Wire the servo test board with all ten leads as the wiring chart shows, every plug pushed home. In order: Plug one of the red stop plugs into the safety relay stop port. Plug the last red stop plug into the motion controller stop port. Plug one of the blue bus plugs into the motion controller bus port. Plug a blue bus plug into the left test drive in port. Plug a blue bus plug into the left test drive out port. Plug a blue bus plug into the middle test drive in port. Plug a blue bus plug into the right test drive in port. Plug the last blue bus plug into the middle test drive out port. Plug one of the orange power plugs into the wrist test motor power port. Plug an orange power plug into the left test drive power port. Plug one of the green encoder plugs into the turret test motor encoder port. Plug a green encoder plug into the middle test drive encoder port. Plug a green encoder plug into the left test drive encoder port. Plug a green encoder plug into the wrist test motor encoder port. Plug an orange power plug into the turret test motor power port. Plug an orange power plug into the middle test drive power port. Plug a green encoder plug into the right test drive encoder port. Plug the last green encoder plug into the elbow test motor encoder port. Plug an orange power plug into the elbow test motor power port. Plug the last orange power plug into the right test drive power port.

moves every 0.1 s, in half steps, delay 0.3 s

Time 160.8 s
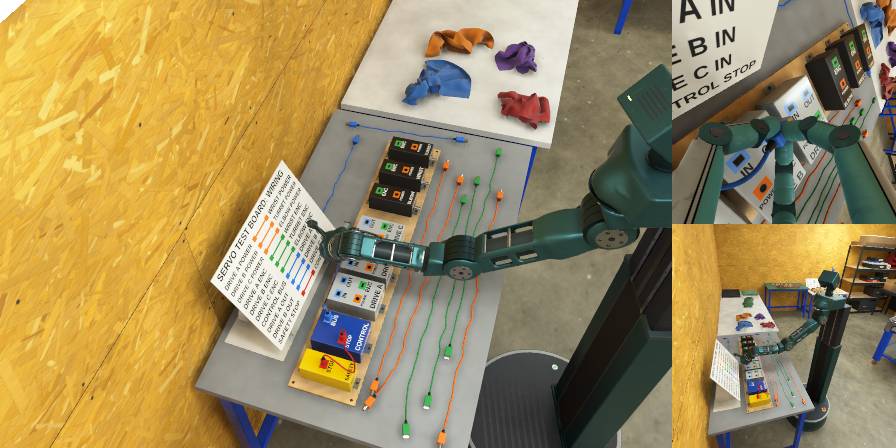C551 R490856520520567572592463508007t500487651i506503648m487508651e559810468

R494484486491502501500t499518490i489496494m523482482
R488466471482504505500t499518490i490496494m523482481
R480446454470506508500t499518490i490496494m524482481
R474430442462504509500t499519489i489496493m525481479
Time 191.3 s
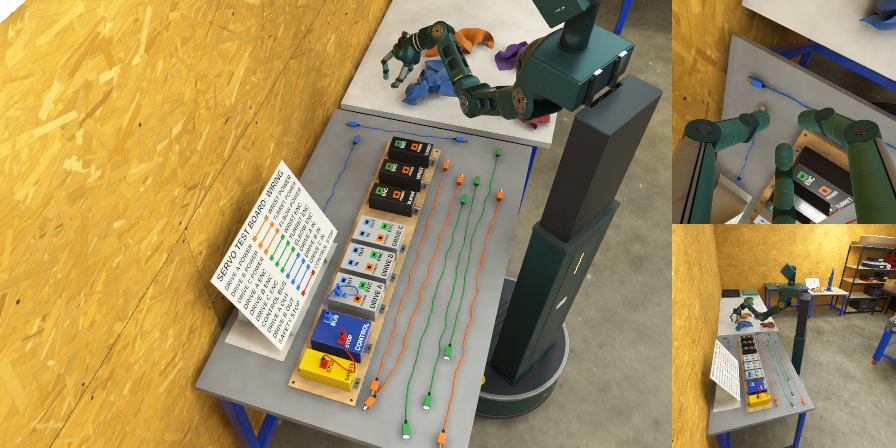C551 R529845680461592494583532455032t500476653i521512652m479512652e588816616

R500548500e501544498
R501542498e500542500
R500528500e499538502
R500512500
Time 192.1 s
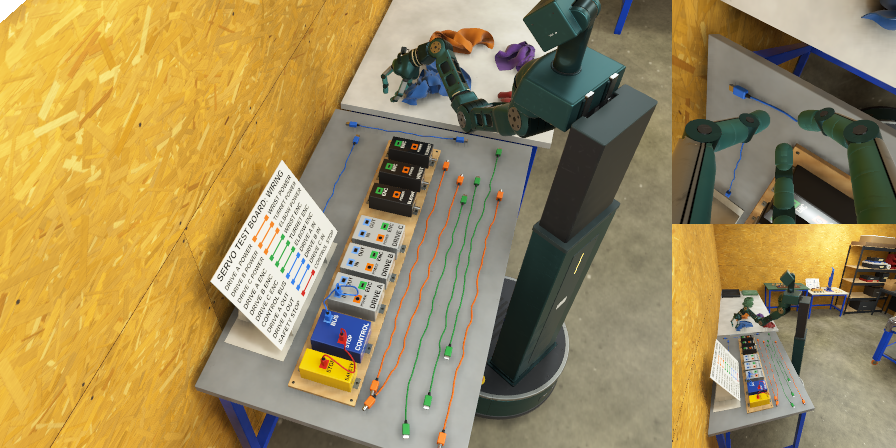C551 R529861680461592494583532455032t500476653i521512652m479512652e588831616

R492504498503498505500
R481508494507494511500
R466514489516488517500
R453520483522484525500
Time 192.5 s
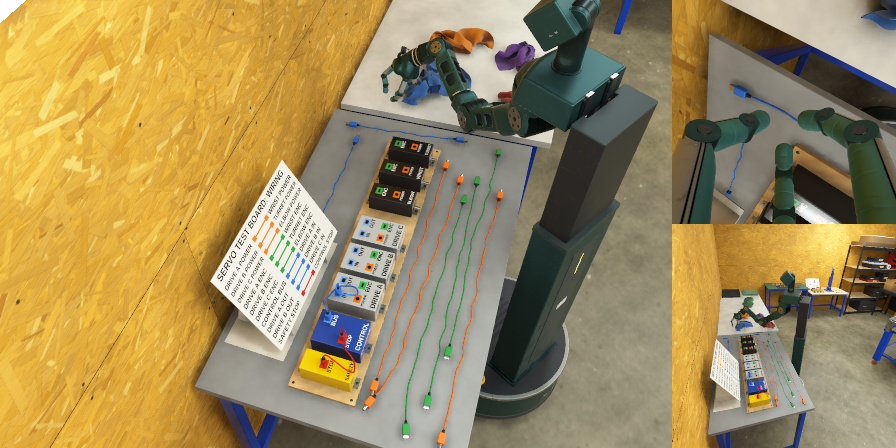C551 R529860680461592494583532455032t500476653i521512652m479512652e588831616

R441528480526484531500
R436536478529486534500
R438542477528492532500
R444548477523498526500
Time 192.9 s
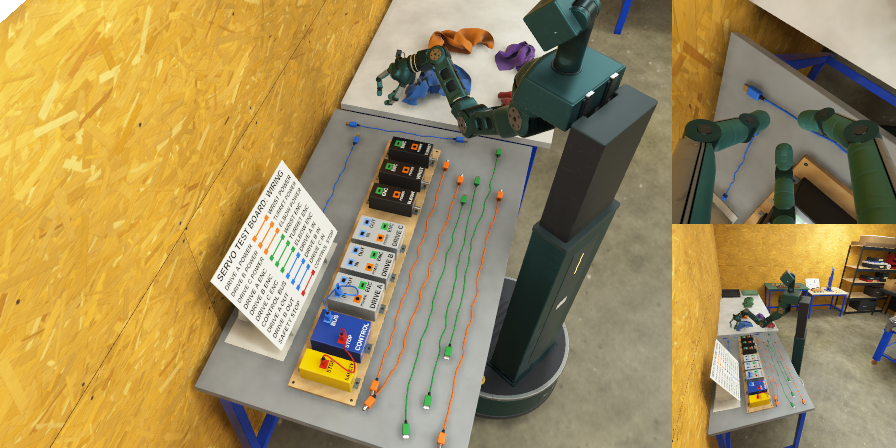C551 R521863678448585501581550467032t500476653i521512652m479512652e588837610

R455548478519502518500
R468546482513506512500
R481536488508506509500
R489524495
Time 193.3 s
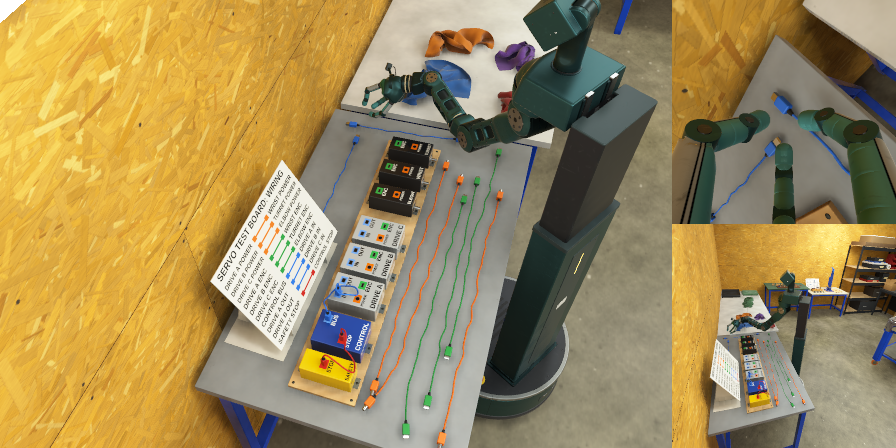C551 R509871674432573511570568481032t500476653i521512652m479512652e588842604

R496510499
R498502499
hold
hold
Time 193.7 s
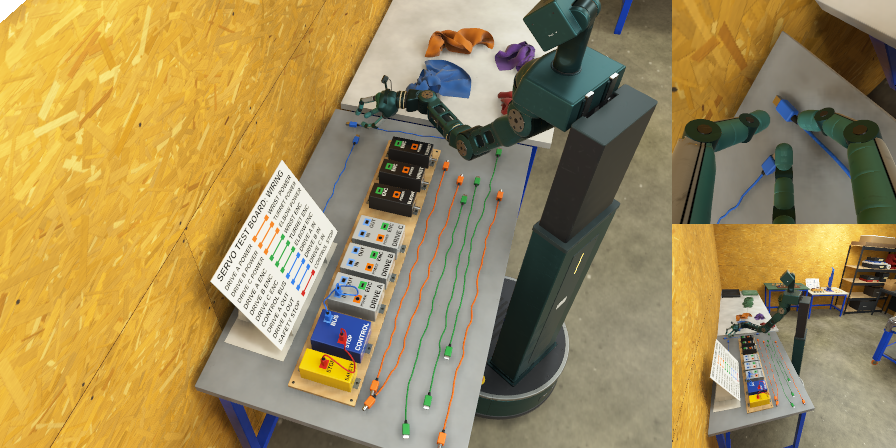C551 R504879671428567518565574484032t500476653i521512652m479512652e587844600

R494504500
R487508502500502500500
R475514505
R470518508
R472520508500502500500
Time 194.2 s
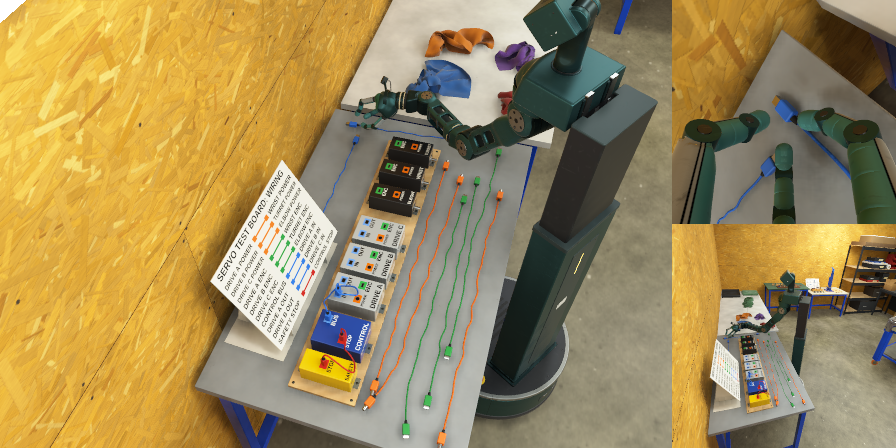C551 R503879671428567518565574484032t500476653i521512652m479512652e587844600

R477518506
R484514504
R491510501t500503500i498499500m502499500
R498508501t500505500i496498500m504498500
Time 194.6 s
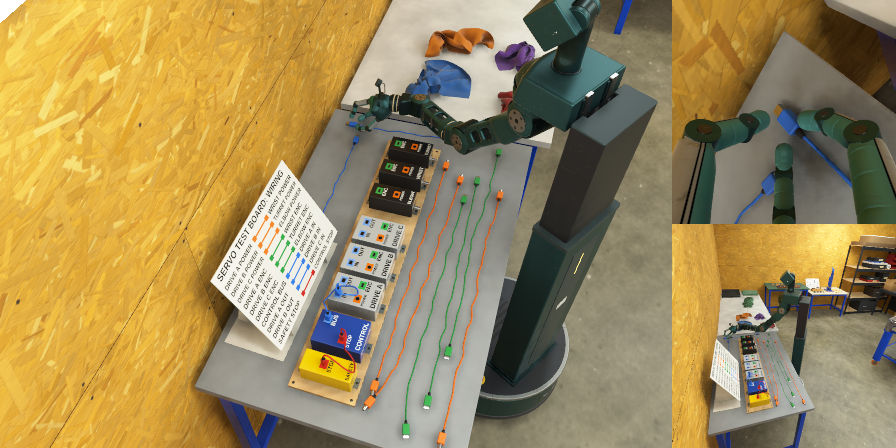C551 R497883672428567519565574483032t500476653i521512652m479512652e581839604

R500506500t500505500i496498500
R500506500t500501500i499500500m501500500
R500506500t500507497i491495496m509495496
R500506500500500500500t500514493i483490490m517490490
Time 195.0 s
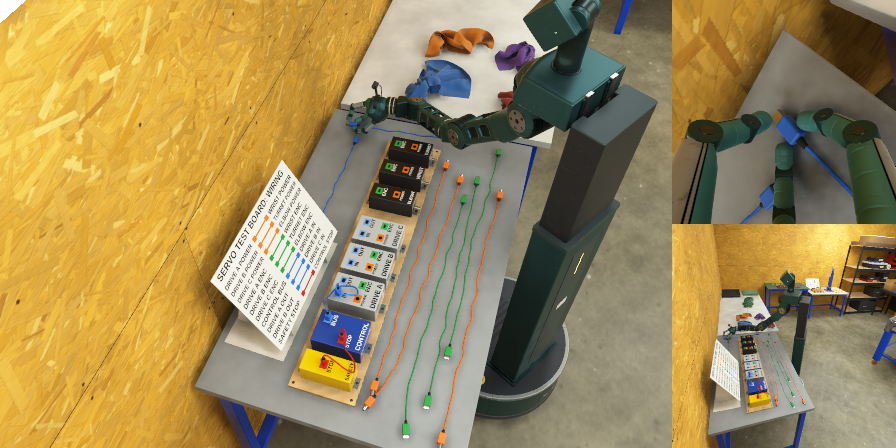C551 R495885673428567519565574483028t500478653i519511652m481511652e580837606

Rt500519490i477487485m523487486
Rt500512493i479488487m521488487
Rt500503498i481489489m518489489
Rt500506497i472484480m528484480
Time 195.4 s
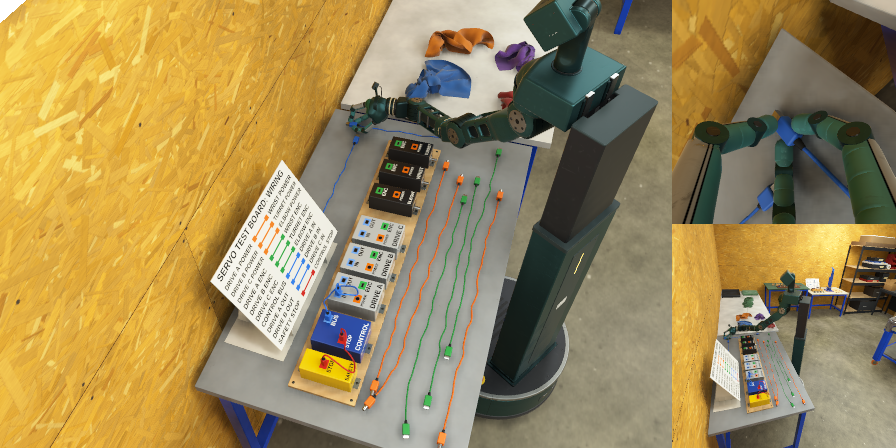C551 R495886673428567519565574483015t500487649i515508651m485509651e580837606

Ri471484479m528484479
R500498500
R502490499m528484479
R507478498
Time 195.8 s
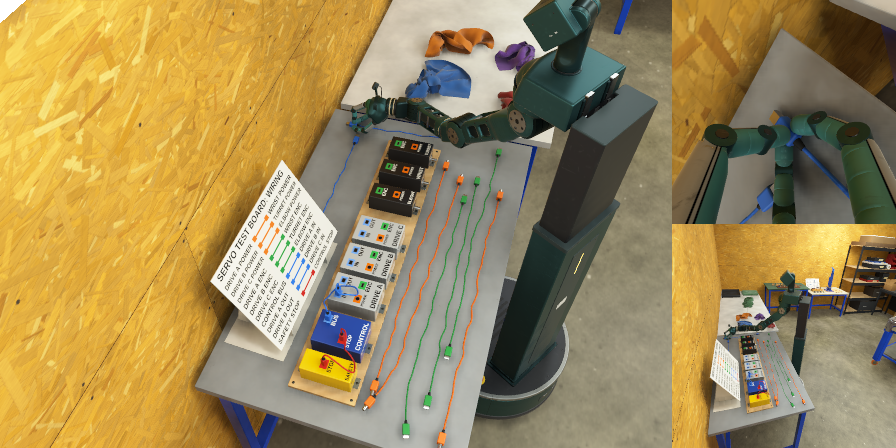C551 R495886673428567519565574483007t500498644i514508650m486508650e580837606

R511468497m529484479
R511460497i471484479m529484479
R511458497i471484479m529484479
R509462497i471484479m529484479
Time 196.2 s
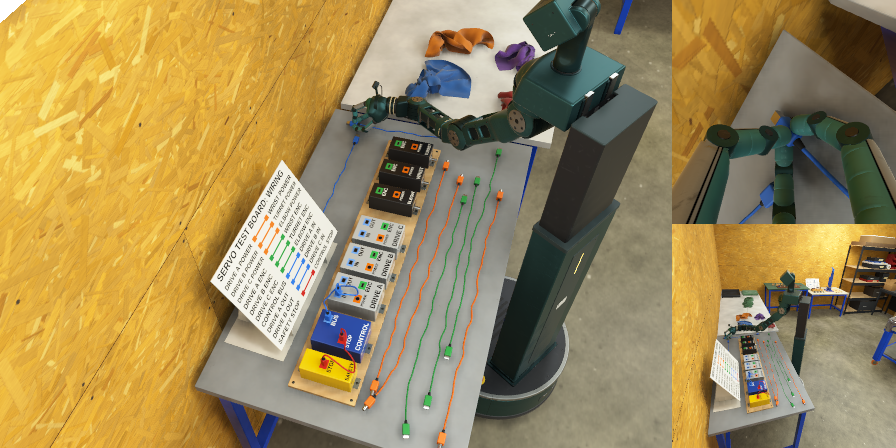C551 R496884673428567519565574483006t500499644i514508650m486508650e581839604

R507474498i471484478m529484479
R504484499i471485478m529485479
Ri471485478m529485479
Ri471485478m529485479
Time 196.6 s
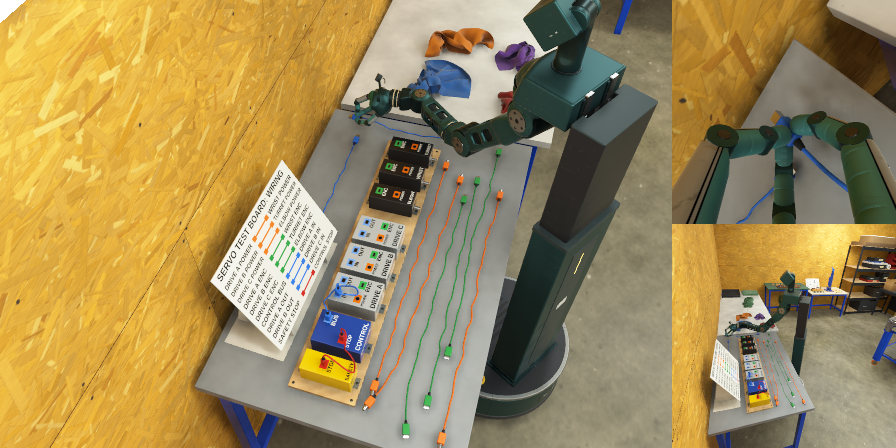C551 R498876672428567519565574483006t500499644i514508651m486508650e584842601

Ri471485478m529485479
Rt500504497i471485478m529485479
R507500498i470485478m529485478
R519498493i470485478m529485479
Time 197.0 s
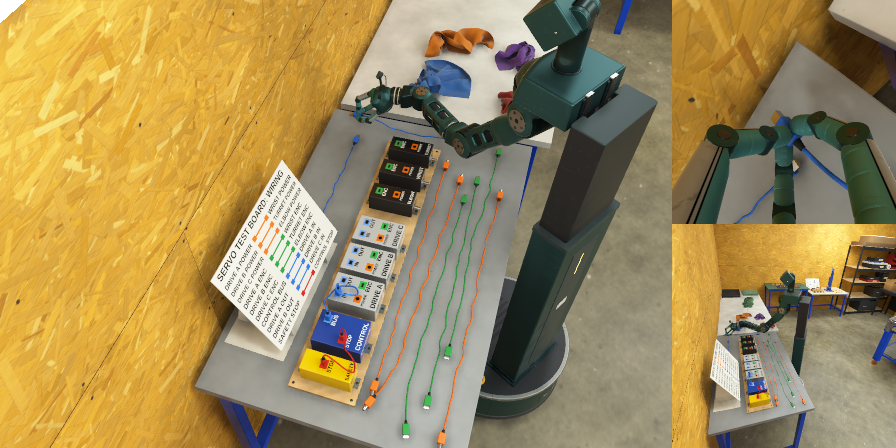C551 R499874672428567519565574483006t500499644i514508650m486508650e584843601

R533498489t500504498i470485478m529485479
R542498486i470485478m530485479
R545500484i470485478m530485479
R538502486i470485478m530485479
R526502491i470486478m530485479
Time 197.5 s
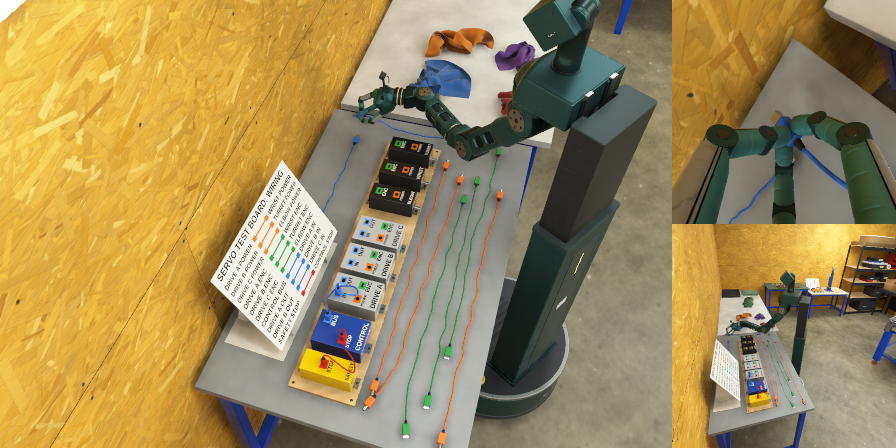C551 R502874671428567519565574483006t500498644i514508650m486508650e587845599

Ri470486478m530486478
Ri470486478m530486478
Ri470486478m530486478
Ri470486478m530486478
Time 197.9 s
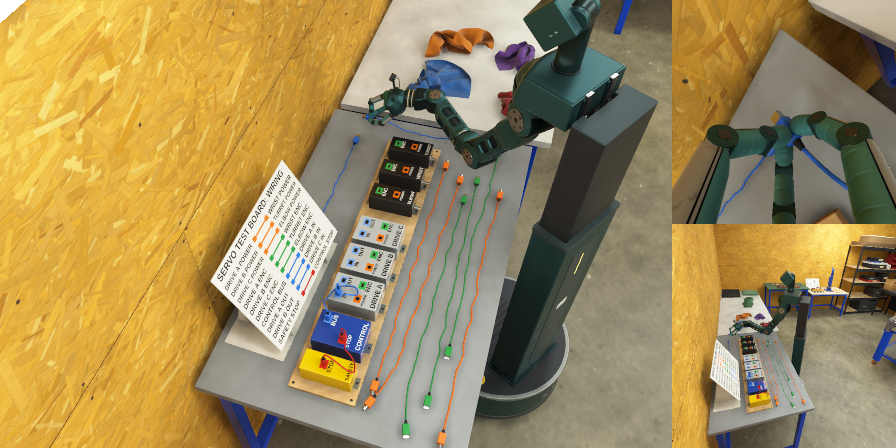C551 R510874668428567519565574483006t500499644i514508650m486508651e592849594

Ri470486478m530486478
R500496500i469486478m530486478
R500486500i469486478m530486478e500488500
R500472500i469486478m530486478e500472500
R500456500i469486478m530486478e500460500
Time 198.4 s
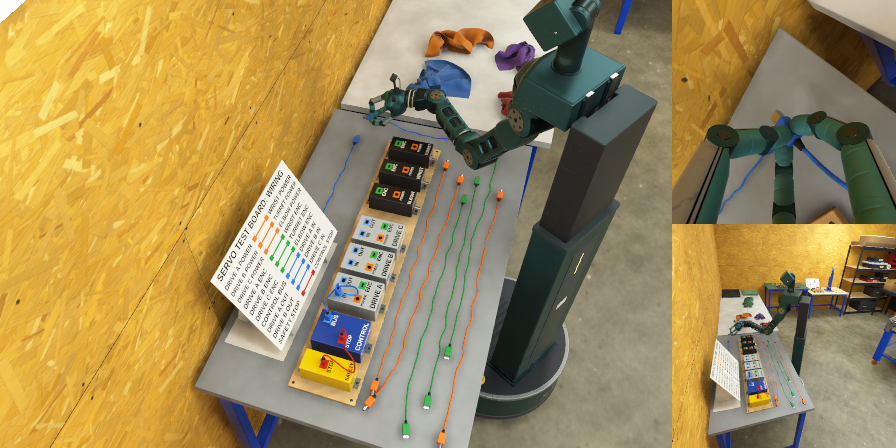C551 R511874668428567519565574483006t500499644i514508650m486508650e592849594

R500446500i469486478m531486478e500458500
R500450500t500503498i469487477m531486477e500458500
R500460500i469487477m531486477e500460500
R500462500i469487477m531487477e501460498
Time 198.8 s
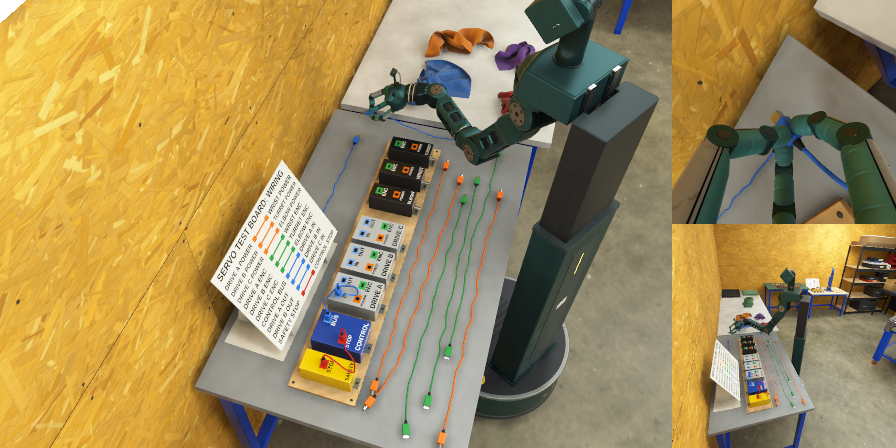C551 R511866668428567519565574483006t500499644i514508651m486508650e592844594

R500460500i469487477m531487477e501460498
R500458500i469487477m531487477e501460498
R501460498i469487477m531487477e501460498
R500458500i469487477m531487477e500458500
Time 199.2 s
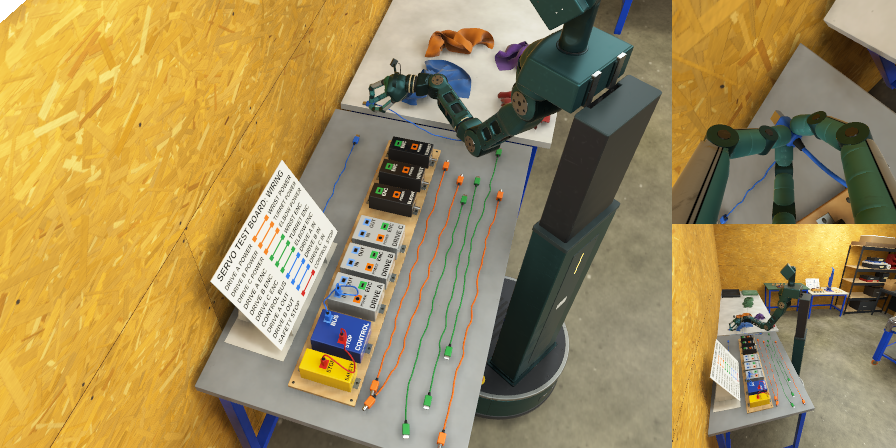C551 R511857668428567519565574483006t500498644i514508650m486508650e592835594

R500460500t500503499i469487477m531487477e500458500
R500464500i469487477m531487477e500458500
R500476500i468487477m531487477e501462498
R500488500i468487477m531487477e500478500
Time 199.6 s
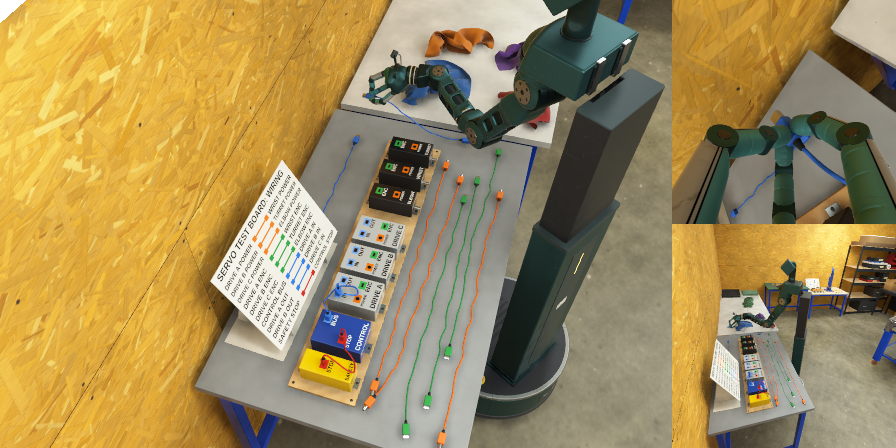C551 R511848668428567519565574483006t500498644i514508650m486508650e592827594

Ri468487477m531487477
Rt500502499i468487477m532487477
Ri468487477m532487477
Ri468487477m532487477
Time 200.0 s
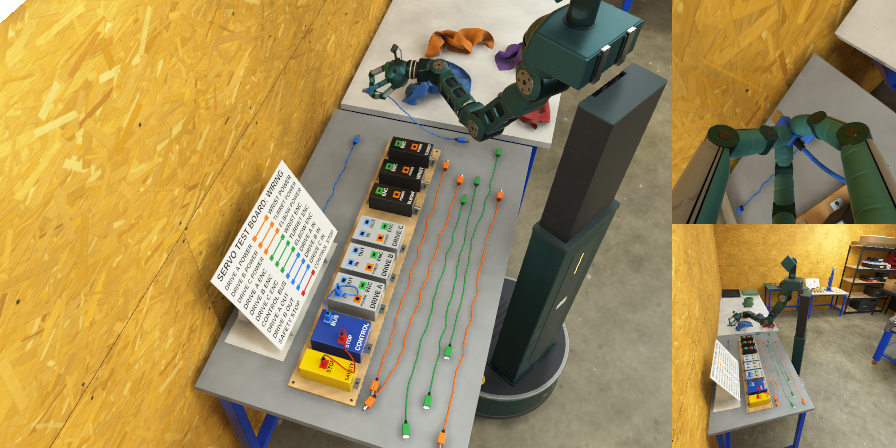C551 R511844668428567519565574483006t500499644i514508651m486508650e592819594

Ri468487477m532487477
R500492500i468487476m532487477
R500484500501498502500i468487476m532487477
R499476502501496504500i468487476m532487477
R499468502501494504500i468487476m532487477
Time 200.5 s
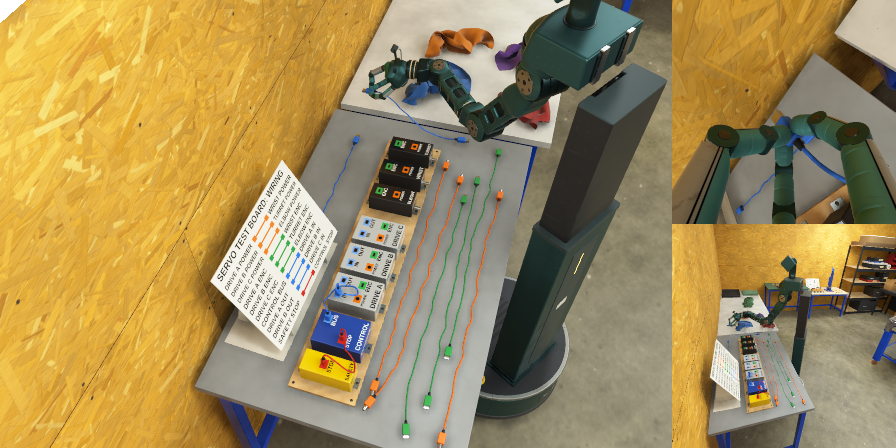C551 R511844668428567519565574483006t500498644i514508651m486508650e592819594

R497460503503494505500i468487476m532487477
R495452503502494507500t500501499i468487476m532487477
R495440503502492507500i468487476m532487476
R494432505501490509500i468487476m532487477
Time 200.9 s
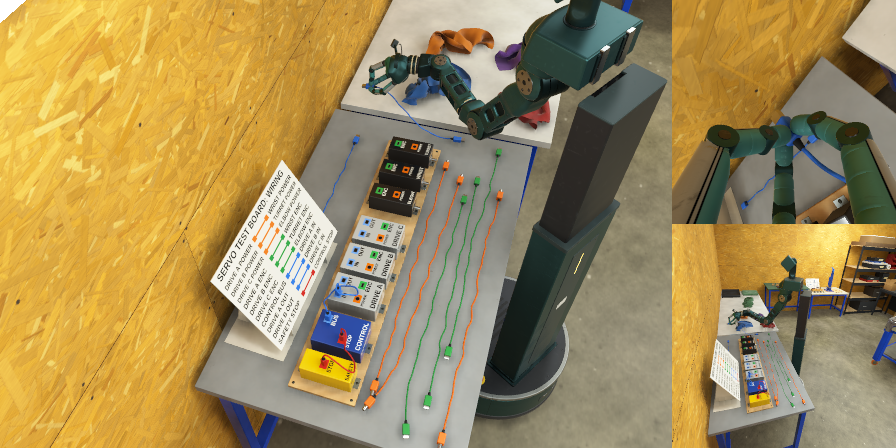C551 R510838668426565517563576485006t500498644i514508650m486508650e592819596

R494424505503488509500i468488477m531487477
R494416506503488509500t500501500i468488477m531487477
R494408506503488509500i468487476m532487477
R493400504505486510500i468487476m532487476
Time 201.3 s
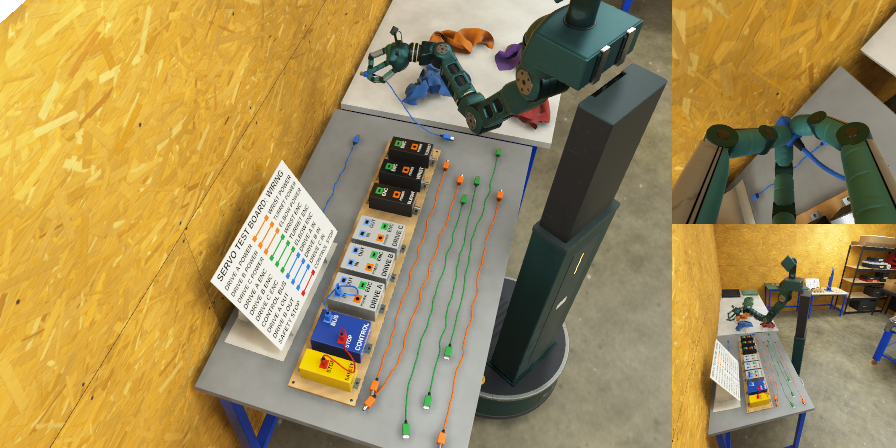C551 R509825669421560514559580490006t500498644i514508650m486508650e591817599

R494394498508482509500i468488477m532487477
R496390493508480507500i468488477m532488477
R498396485506478506500i468488476m532488477
R499404477507476504500i467487476m532487477
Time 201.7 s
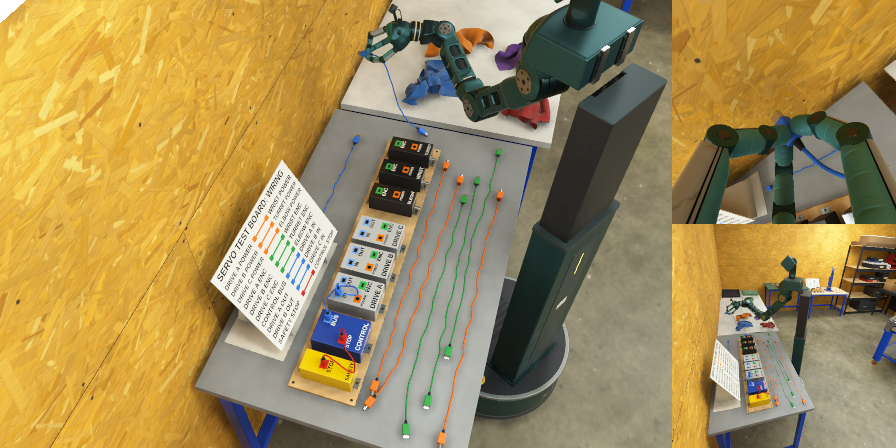C551 R507805670416554508554584499006t500498644i514508650m486508650e589811606

R501410469510474503500i467487476m532487476
R502418459510474501500i468488476m532487476
R504428447510472501500i468488477m532488477
R506438439509470499500i468488476m532488477
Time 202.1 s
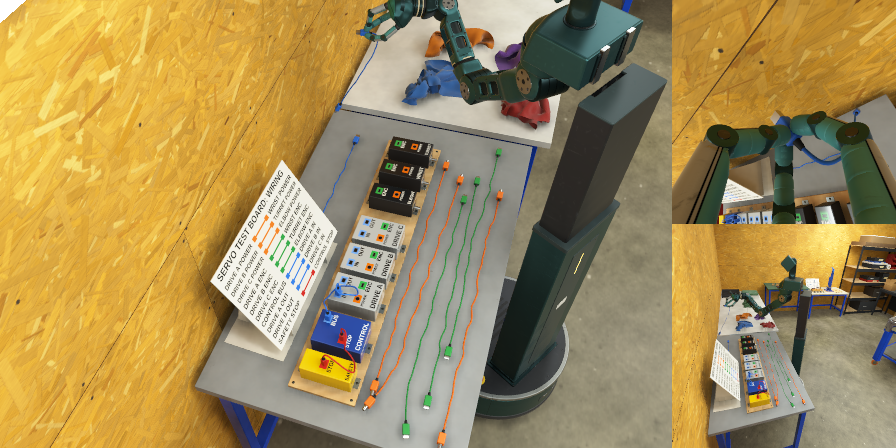C551 R507783666414551497550586513006t500498644i514508650m486508650e587802615

R508448431509468497500i467488476m532488476
R509454421511466497500i467488476m532488476
R510464411511464497500i468488476m532488476
R513474404512462495500i468488477m531488478
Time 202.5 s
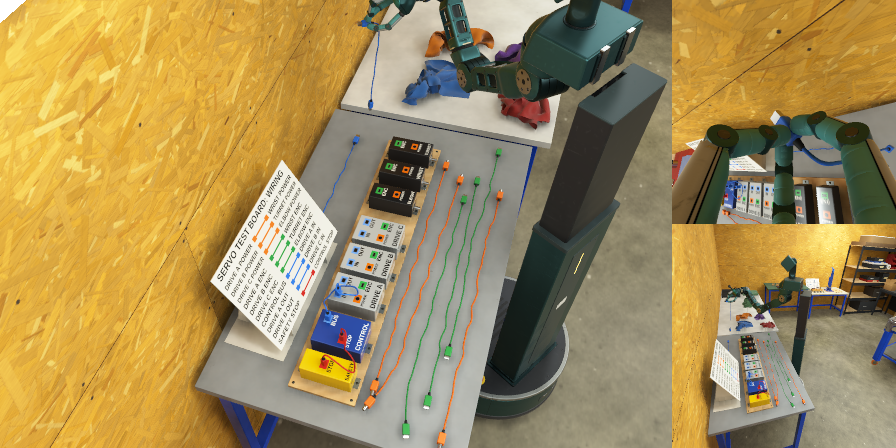C551 R508769654416552483546584529006t500498644i514508650m486508650e585795620

R513482395510460495500t500500501i468488476m531488477
R512488391510458495500i468488476m532488477
R514494387509458497500i467488476m532488477
R514498385509460497500i468488476m532488477
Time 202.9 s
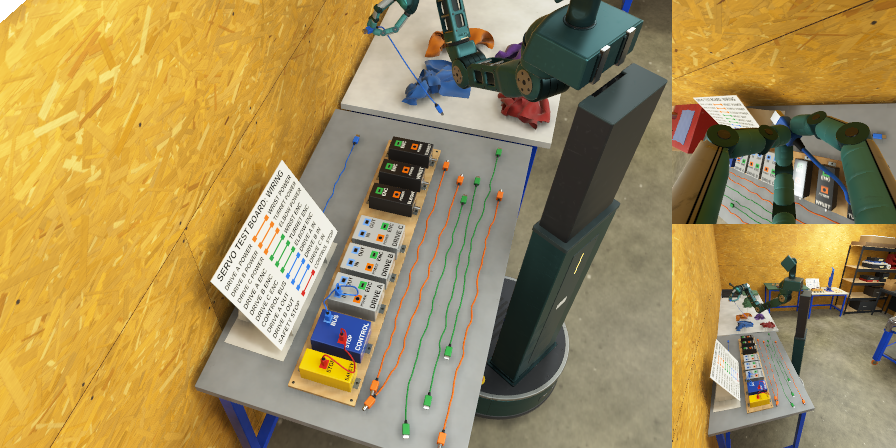C551 R511762634424556467538579548006t500498645i514508650m486508650e581792621

R514500385509460497500i468488477m532488478
R514500385509458497500i468488477m532488477
R512500386509458497500i468488477m532488477
R512502385509458499500i467488476m532488477
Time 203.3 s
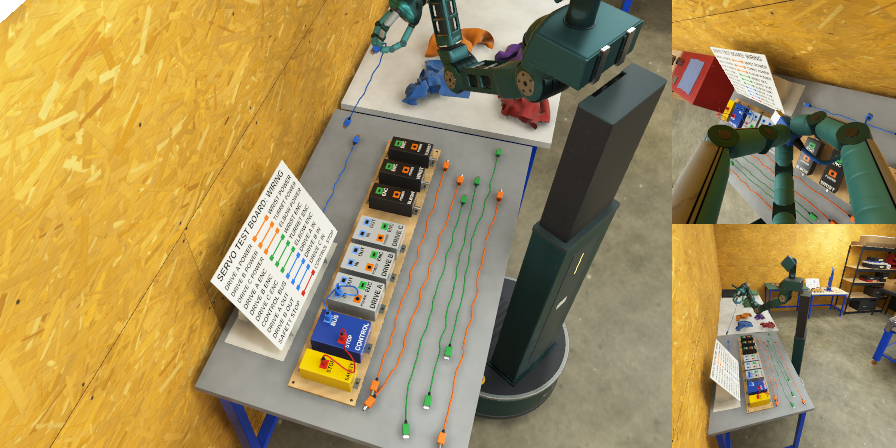C551 R515761610438562451524574563007t500498645i514508650m486508650e575792617

R512504385507458498500i467488476m532488477
R514506385507458498500i468488477m532488477
R512508391507460498500i468489477m532488478
R513510397507462498500i467488476m532488477
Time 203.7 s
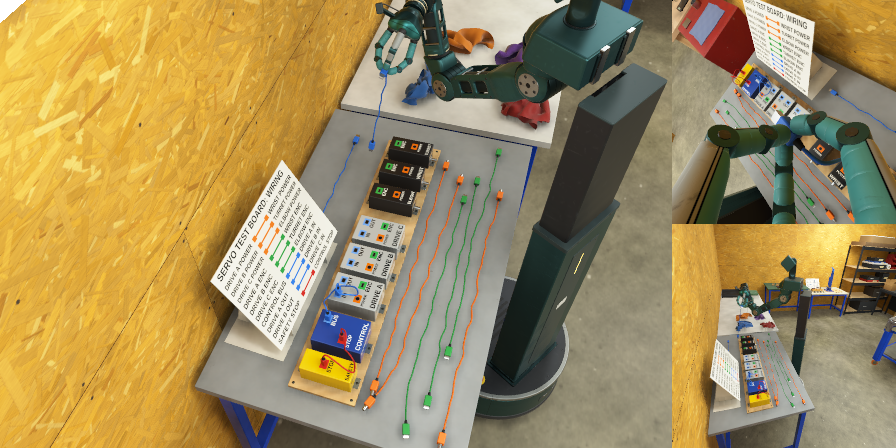C551 R519761585456567440504568573007t500498645i514508650m486508650e566793610

R512510405507466498500i467488476m532488477
R512510414506468500500i467488476m532489477
R509510423504472499500i467489477m532489478
R508508431502476499500i467489476m532489477
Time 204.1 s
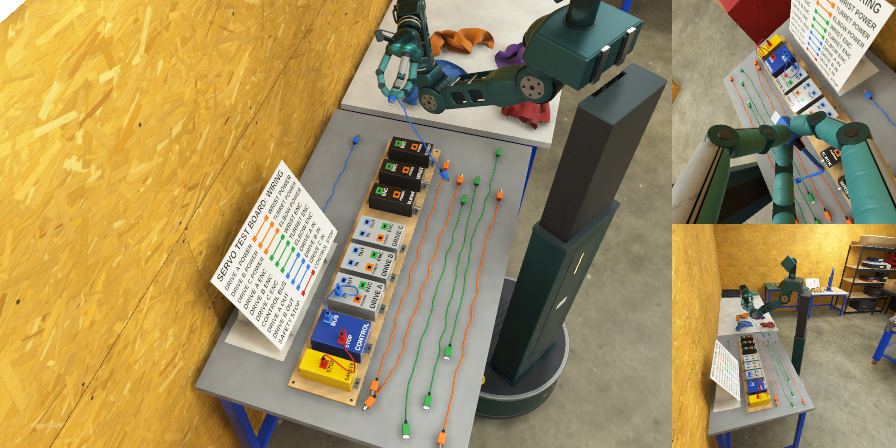C551 R522763562475571434484564575007t500498645i514508650m486508650e556794599

R508508440502478499500i467489476m532488477
R507510450504480499500i467489477m532488477
R504510459502486499500i467489477m532489477
R504510466502488501500i467489476m532489477
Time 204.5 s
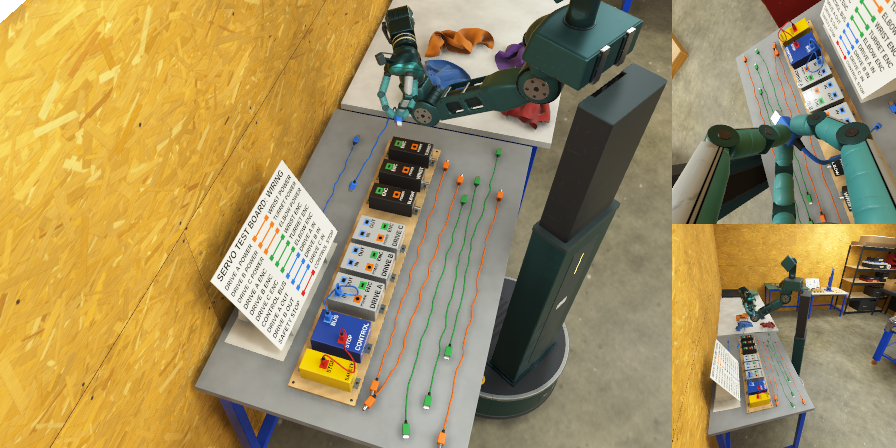C551 R525766546488573433470562573007t500498645i514508650m486508650e549795588

R503508476500492500500i467489476m532489477
R503506484500494500500i467489476m532489477
Ri467489476m532489477
R501500498i467489476m532489477
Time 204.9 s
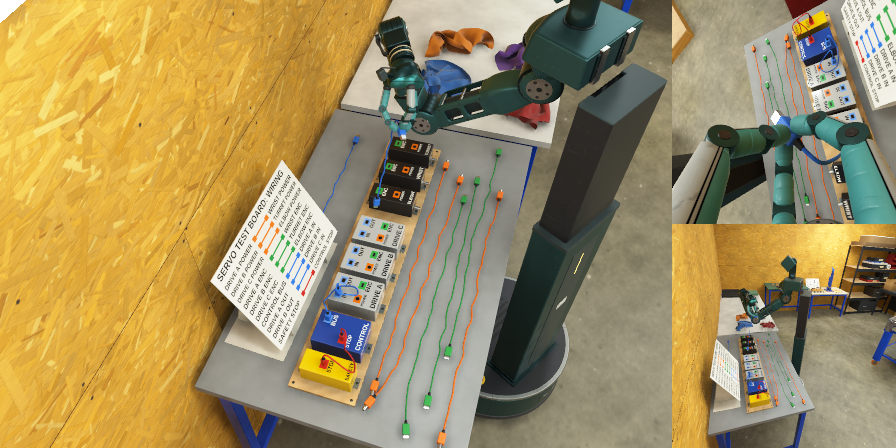C551 R526768537496575434462560570007t500498645i514508650m486508650e546796580

Ri467489476m532489477
Ri467489476m532489477
Ri467489476m532489477
Ri467489476m532489477
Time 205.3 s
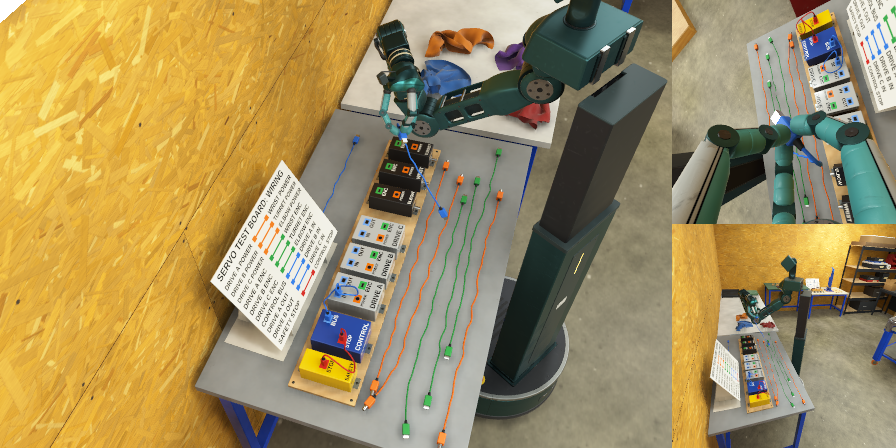C551 R527768536497575434461560570007t500498645i514508650m486508650e546797578

Ri467489476m532489477
Ri467489476m532489477
Ri467489476m532489477
Rt500499500i467489476m532489477
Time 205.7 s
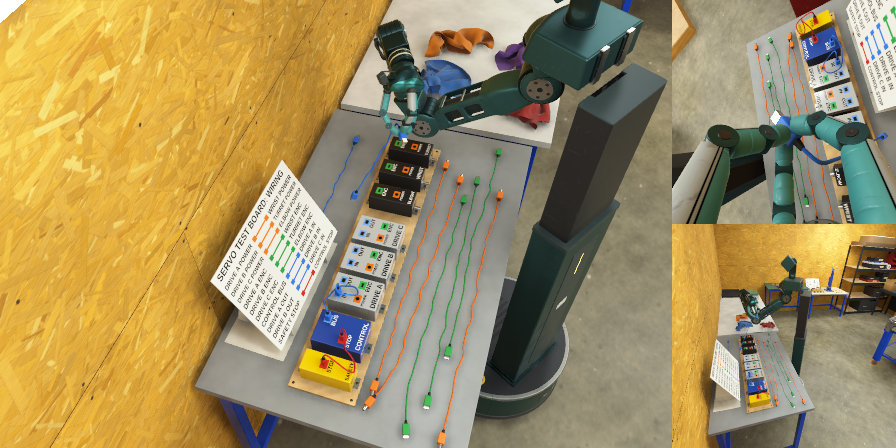C551 R526768536497575434461560570007t500498645i514508650m486508650e546797578

Ri467489476m532489477
Ri467489476m532489477
Ri467489477m532489478
Ri467489477m532489478
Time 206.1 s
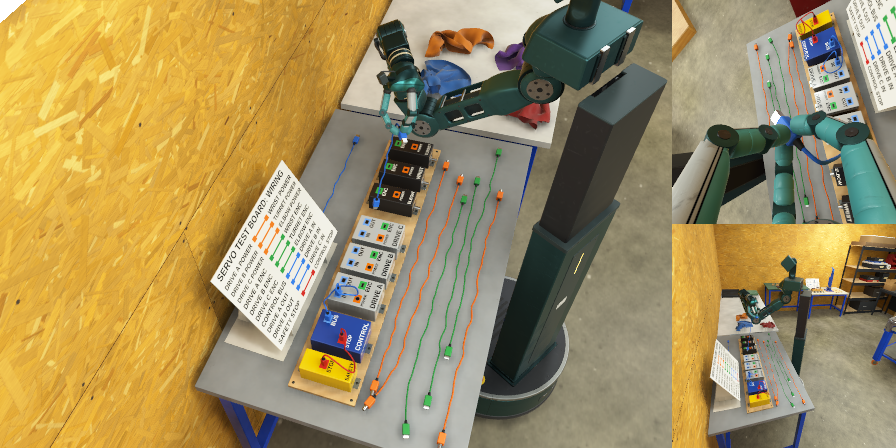C551 R526768536497575434461560570007t500498645i514508650m486508650e546797578

R500502500i467489477m532489478
R500508500i467489477m532489478
R501514498498500499500i467490477m532489478
R501520496496502499500i467490477m532489478
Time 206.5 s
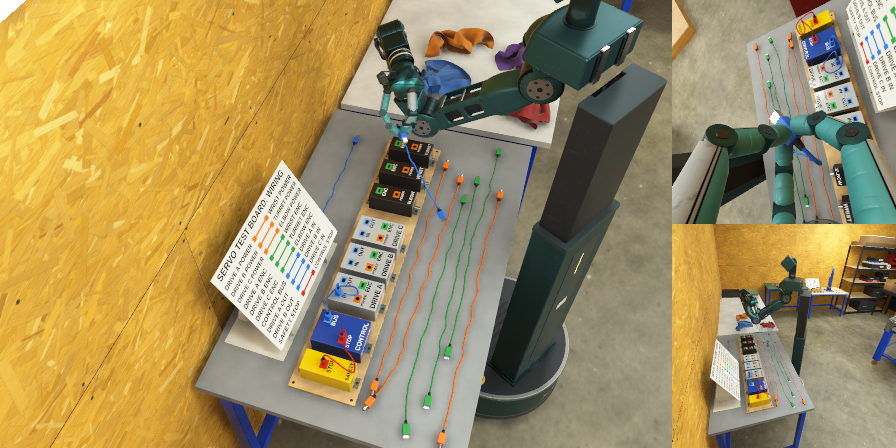C551 R526768536497575434461560570007t500497645i514508650m486508650e546797578

R502528494496502499500i467490477m532489478
R502534494496502499500i467490477m532489478
R499536491494502498500i467490477m532489478
R491536487494502498500i467490477m532489478
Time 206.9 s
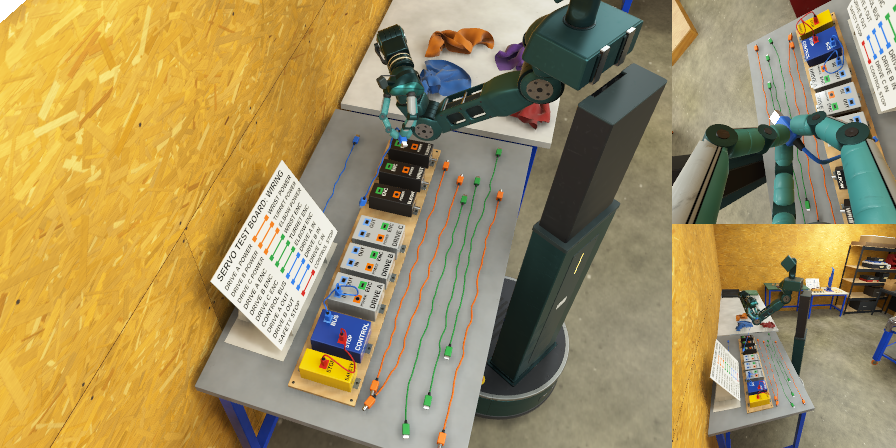C551 R527772535497574432462562569007t500497645i514508650m486508650e547799577

R483532480i467490477m532489478
R475528473498500499500i467490477m532489477
R464522466i467490477m532490477
R455520461t500499501i467490477m532490478
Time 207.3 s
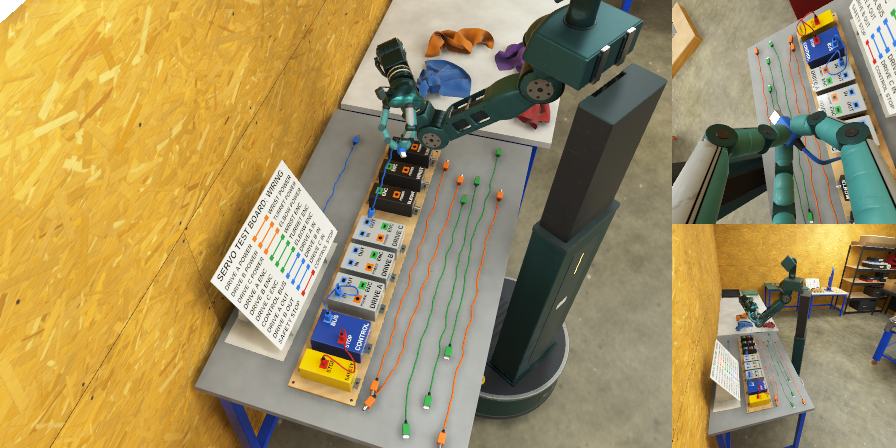C551 R525779533497571430463565567007t500497645i514508650m486508650e553806575

R452520460i467490477m532490478
R452522460i467490477m532490478
R453526461i467490477m532490478
R456530459i467490477m532490478
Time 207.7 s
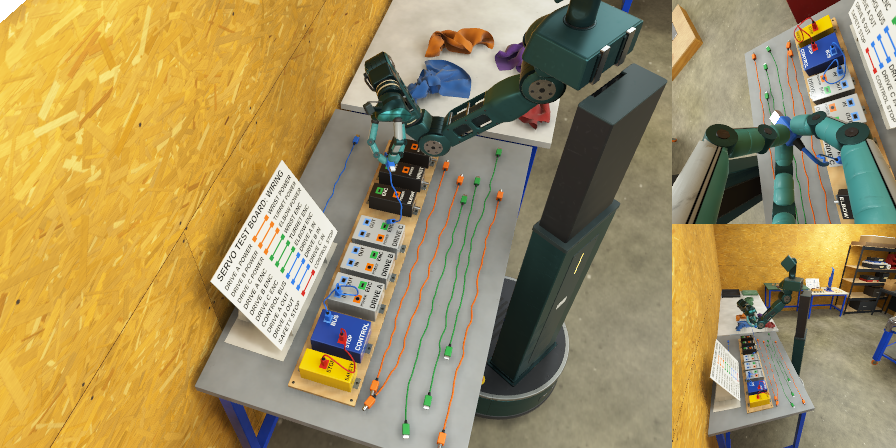C551 R518784526498571429464565566007t500497645i514508650m486508650e552807569

R460534459501502502500i467490477m532490478
R462536459505502504500i467490477m532490478
R469544459515502507500i467490477m532490478
R474552456522504511500i467490477m532490478
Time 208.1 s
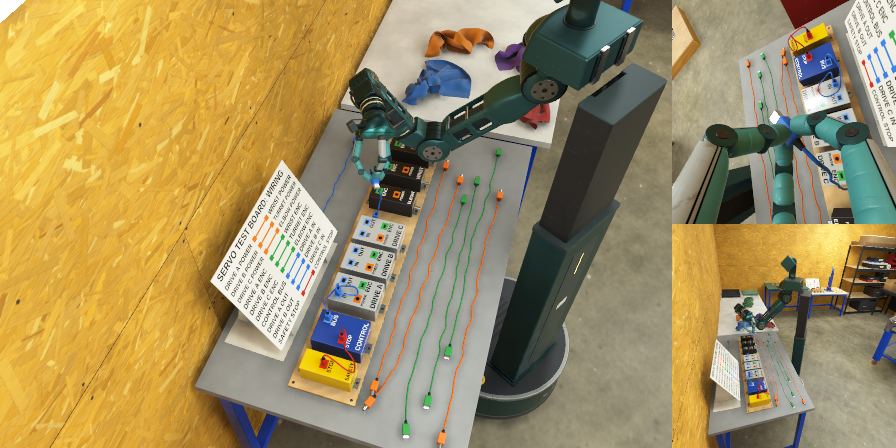C551 R508790517498571429463565567007t500497645i514508650m486508650e550806564

R482562455531506514500i467490477m532490478
R491568455541506517500i467490477m532490478
R498572460546506520500i467490477m532490478
R504578468547506523500i467490477m532490478
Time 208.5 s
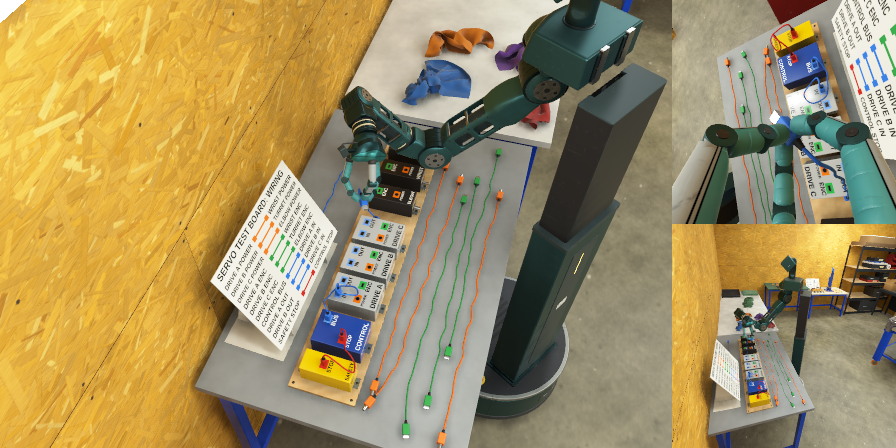C551 R501801508492578438462555574007t500497645i514508650m486508650e550806557

R507580477547504525500i467490477m532490478
R505580485546500527500i467490477m532490478
R500576494546492529500i467490477m532490478
R494572498546484529500i467490477m532490478
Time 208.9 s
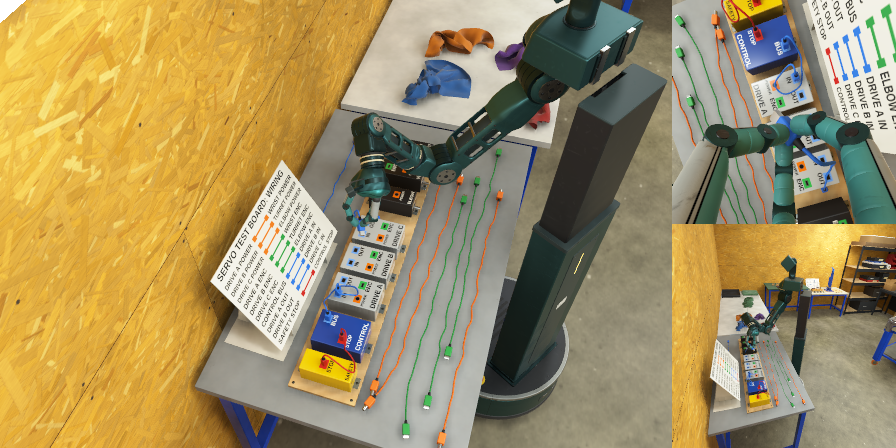C551 R500818501477592468459521589007t500497645i514508650m486508650e555810546

R487564500544476528500i467490477m532490478
R483558501545470524500i467490477m532490478
R478552504544466520500i467490477m532490478
R476548503543464515500i467490477m532490478
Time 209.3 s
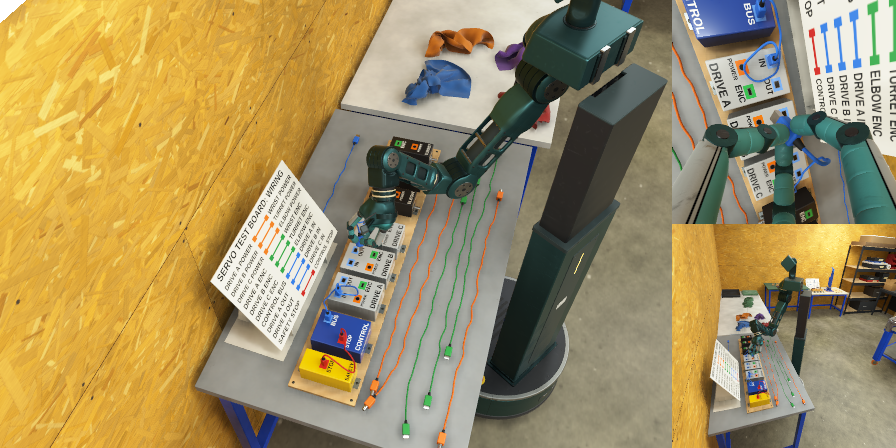C551 R499834500459591496451482586007t500497645i514508650m486508650e564816538

R477544501542462513500i467490477m532490478
R479540500541462508500i467490477m532490478
R483536495536468505500i467490477m532490478
R483534488531474501500i467490477m532490478
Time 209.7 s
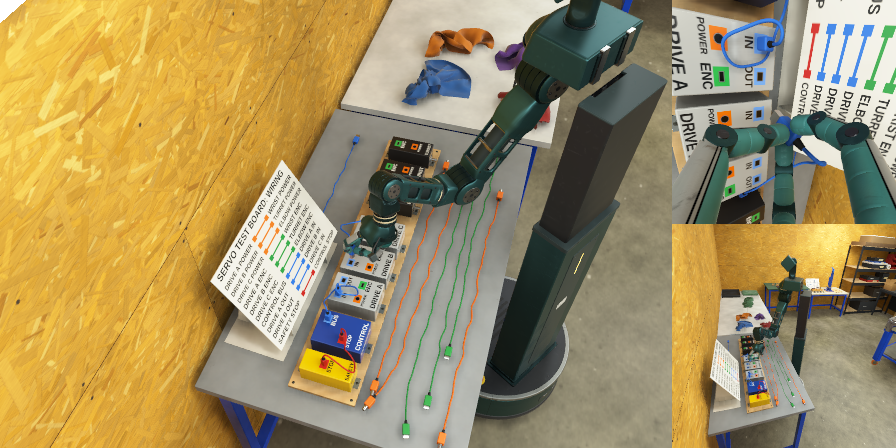C551 R494845501446583512437450560007t500497645i514508650m486508650e567816533

R487532481523480501500i467490477m532490478
R490530478515486500500i467490477m532490478
R494526477508492500500t500501500i467490477m532490478
R496520480i467490477m532490478
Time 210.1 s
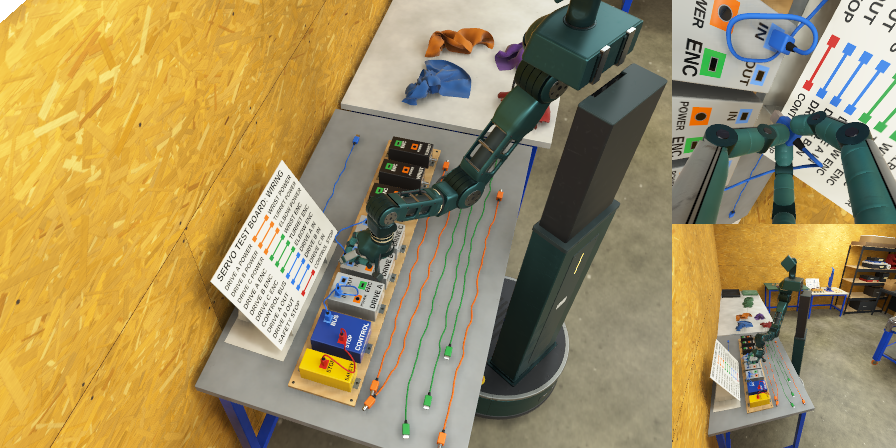C551 R490852500440577519429437530007t500497645i514508650m486508650e567814528

R498514487i467490477m532490478
R498510493i467490477m532490478
R501506498i467490477m532490478
Ri467490477m532490478
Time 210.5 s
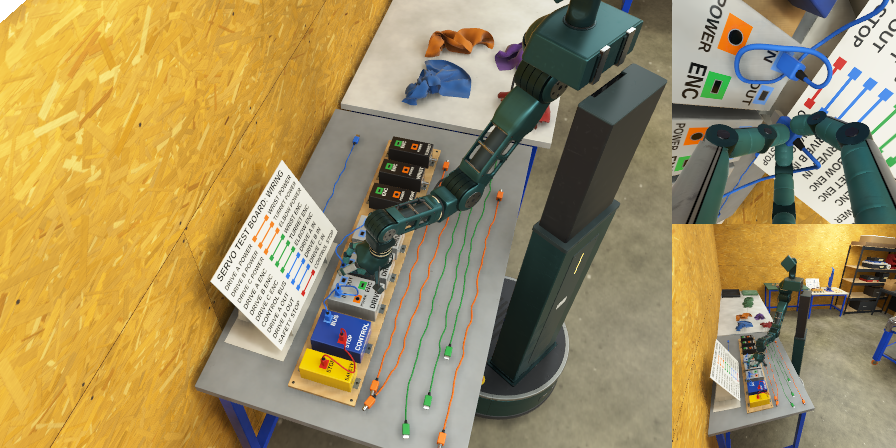C551 R489858495438576520428435523007t500497645i514508650m486508650e566812524

Ri467490477m532490478
R500500500i467490477m532490478
Ri467490477m532490478
R501496502498506501500i467490477m532490478
R502490507498512501500i467490477m532490478
R505482516494524505500i467490477m532490478
